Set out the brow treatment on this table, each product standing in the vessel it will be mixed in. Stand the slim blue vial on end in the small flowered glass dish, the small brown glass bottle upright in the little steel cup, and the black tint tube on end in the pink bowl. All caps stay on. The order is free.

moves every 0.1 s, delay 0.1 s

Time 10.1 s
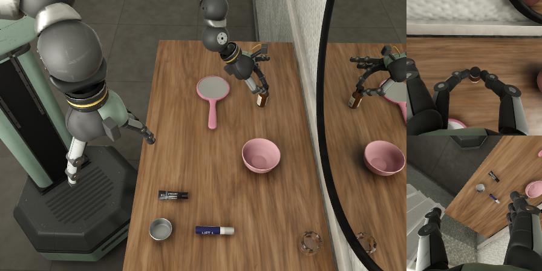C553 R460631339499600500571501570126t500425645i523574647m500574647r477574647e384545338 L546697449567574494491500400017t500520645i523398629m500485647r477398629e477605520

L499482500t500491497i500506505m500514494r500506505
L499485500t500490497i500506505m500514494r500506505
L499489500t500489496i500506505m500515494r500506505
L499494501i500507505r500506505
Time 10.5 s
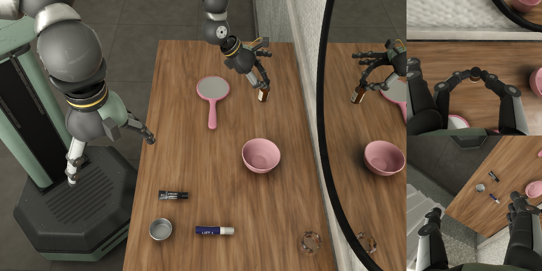C553 R460631339499600500571501570126t500425645i523574647m500574647r477574647e384545338 L546691449567574494491500400014t500519644i523405635m500487646r477404635e478599519

Li500507504r500506504
Li500506504
Li500506504r500503502
Li500507504r500504503
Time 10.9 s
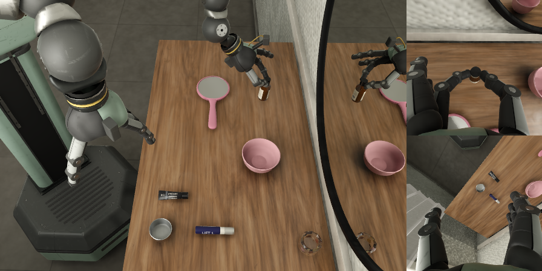C553 R460631339499600500571501570126t500425645i523574647m500574647r477574647e384545338 L546690449567574494491500400014t500519644i523412640m500487646r477411639e478599519

L497498500499501500500i500504502r500504503
L495498495499502500500r500502501
L491498489500504500500i500502501r500498499
L484499479501506500500
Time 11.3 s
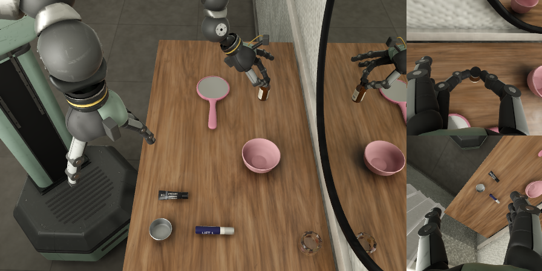C553 R460631339499600500571501570126t500425645i523574647m500574647r477574647e384545338 L545690447566574492489499401014t500519644i523417643m500487646r477415642e478599519

L478498470501509500500
L472498462500512500500
L468498456500514499500
L465499452500515500500
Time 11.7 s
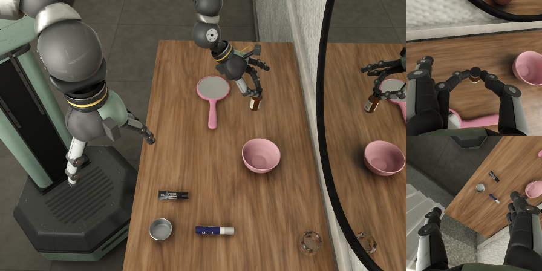C553 R460631339499600500571501570126t500425645i523574647m500574647r477574647e384545338 L536690433565574483474500403014t500519644i523419644m500487646r477413641e476615519

L465498451500515500500
L466498452501514500500e497546478
L466499452500514500500e496544474
L466499452500514500500
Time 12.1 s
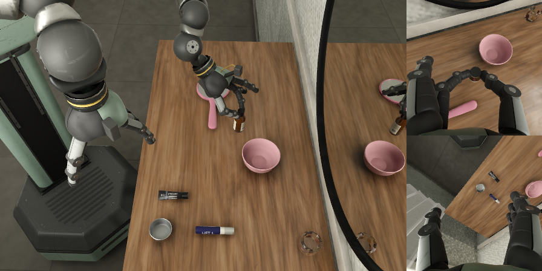C553 R460631339499600500571501570126t500425645i523574647m500574647r477574647e384545338 L522690411560574470454501411014t500519644i523419644m500487646r477412641e475634510

L466498452500514500500
L466497452500514500500
L466498452500514499500
L466498452500514500500e504517462
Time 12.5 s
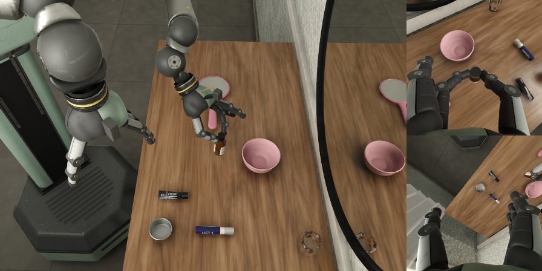C553 R460631339499600500571501570126t500425645i523574647m500574647r477574647e384545338 L508689390553574458436502423014t500519644i523419644m500487646r477412641e475647495

L466498452500515500500e509506460
L467498452501515500500e512502460
L467498453500514500500e513496461
L467497454500513500500e514492460
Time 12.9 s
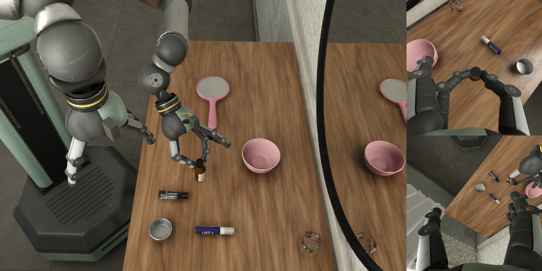C553 R460631339499600500571501570126t500425645i523574647m500574647r477574647e384545338 L494689369543574449421503438014t500519644i523419644m500487646r477412641e480648478

L469497457500512500500e512491460
L470498458500511500500e511487459
L473498461500510500500e510483460
L476497466500508500500e508484464
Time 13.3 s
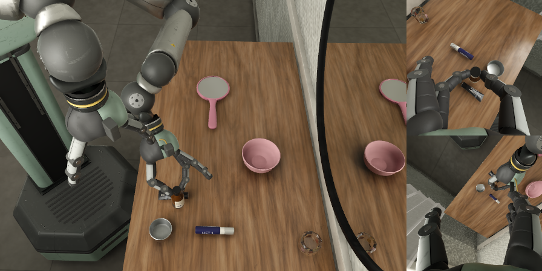C553 R460631339499600500571501570126t500425645i523574647m500574647r477574647e384545338 L481689349534574442412503453014t500519644i523419644m500487646r477412641e485643461

L480498473500506500500e504488470
L485498481500505500500e502491479
L491498489e502493487
L495498495
